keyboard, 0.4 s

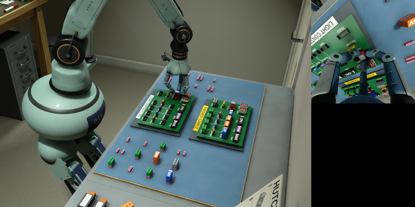R 94 769 1222, -1 100 -2, 99 2 16, 20, tips 0 -18 146, 14 8 146, -16 11 146. Base. Camera 1684, 0 56 83, 100 -1 0

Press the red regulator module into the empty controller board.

> a2 r16 s5 x7 thumb 0 5 1 index -5 -2 0 middle 3 -3 1
